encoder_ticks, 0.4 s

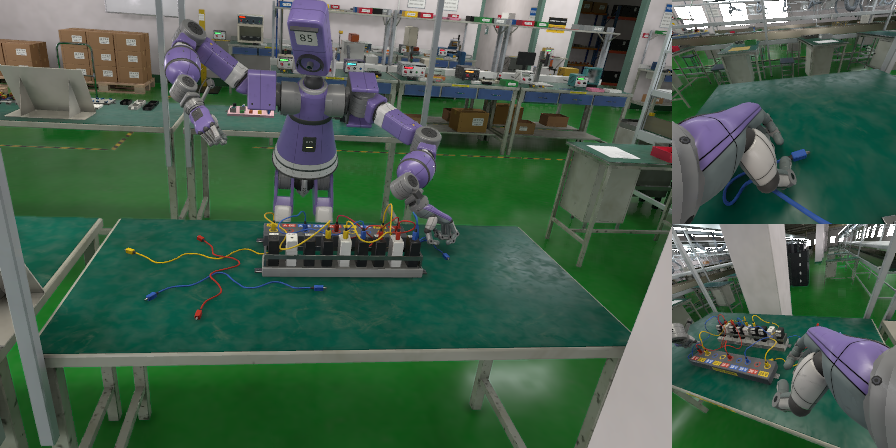R joints 39 130 -31 122 2 29 152, 406 -291 267, -5 63 -77, 100 3 -3, 9, tips 17 30 107, 18 64 108, 6 44 74, -10 40 66. L joints 94 45 -84 77 31 -87 149, 631 384 28, 48 8 -87, 16 -99 0, 12, tips 17 -28 107, 18 -66 107, 6 -44 74, -10 -41 66. Torso joints 416. Base. Camera 1961 -155 692, -90 14 -40, 12 99 7
2491,3523,1698,3436,2071,2378,3779,9,17,30,107,18,64,108,6,44,74,-10,40,66,3120,2555,1093,2922,2401,1057,3742,12,17,-28,107,18,-66,107,6,-44,74,-10,-41,66,416,0,0,2048

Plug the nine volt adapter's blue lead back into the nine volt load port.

2492,3523,1698,3436,2071,2378,3779,9,18,30,107,18,64,108,6,43,73,-10,40,66,3106,2505,1098,2804,2395,1122,3713,11,17,-28,107,18,-66,107,6,-44,74,-10,-41,66,416,0,0,2048
